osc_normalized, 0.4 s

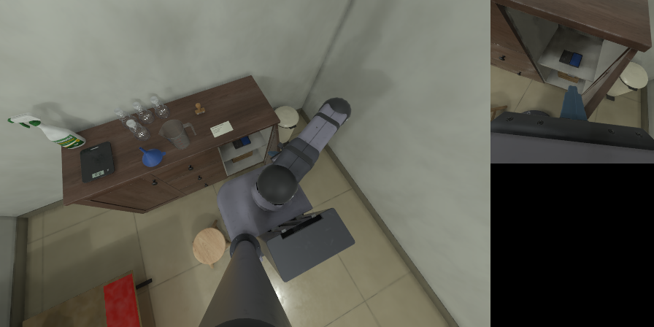R 334 -203 719, 60 10 -79, 20 -98 2, 0. Camera -8 125 1659, 34 -15 -93, -41 -91 0

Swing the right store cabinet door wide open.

[-0.186, -0.341, 0.005, 0.003, -0.007, -0.263, 1.00]
